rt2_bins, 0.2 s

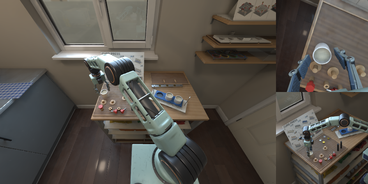R 530 440 958, 0 0 -100, 59 -81 0, 78. Base. Camera -2 135 1561, 65 0 -76, 1 -100 0

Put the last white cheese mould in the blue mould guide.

0 128 128 120 128 128 128 111 128 128 128
